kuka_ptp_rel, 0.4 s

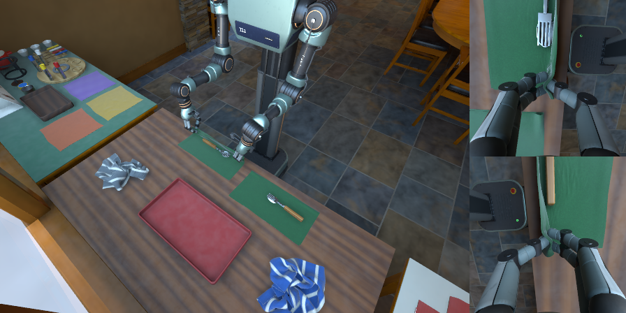R joints 3 -5 93 9 -97 2, 430 -154 828, -1 24 -97, 100 -1 -2, 0, tips 0 -5 143, 12 7 145, -12 7 145. L joints 4 -5 92 11 -97 1, 434 149 828, -2 -26 -96, -100 1 2, 0, tips 0 6 144, 12 -7 146, -12 -6 145. Torso joints 821. Base. Camera 1008 561 1724, -49 -38 -78, -61 79 0

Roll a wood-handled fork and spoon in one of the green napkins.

R: PTP_REL {A1 8.48, A2 0.74, A3 -11.44, A4 1.18, A5 -5.78, A6 2.38}
L: PTP_REL {A1 8.34, A2 0.63, A3 -11.37, A4 1.11, A5 -5.48, A6 2.35}
